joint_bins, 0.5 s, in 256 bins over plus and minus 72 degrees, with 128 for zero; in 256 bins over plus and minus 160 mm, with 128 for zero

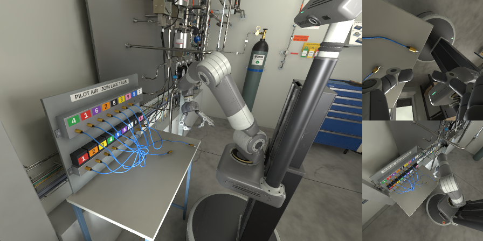R joints -45 35 -82 118 -120 -101 -46, 375 -105 856, -36 17 -92, -86 -44 26, 37, tips 0 -31 158, 30 125 157, 0 30 160, -30 115 165. Torso joints 561. Camera 97 750 1353, 36 -82 -45, -90 -43 6

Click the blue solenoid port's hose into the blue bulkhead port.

111 124 125 140 111 166 75 62 128 128 128 128 128 128 128 128 128 128 129 128 128
